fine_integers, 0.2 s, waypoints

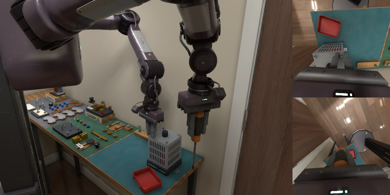R 431 -250 334, 0 0 -100, -100 -1 0, 29. L 397 44 168, 0 0 -100, -35 94 0, 18. Base. Camera 116 -721 647, 30 88 -36, 94 -33 -1
43116,-25033,33373,-22340,22051,57,2885,39735,4434,16777,-5618,30891,64,1836,0,0,0

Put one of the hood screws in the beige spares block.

43099,-25010,33412,-22374,22092,-11,27,39773,4388,16872,-5619,30882,36,36,-44,17,4
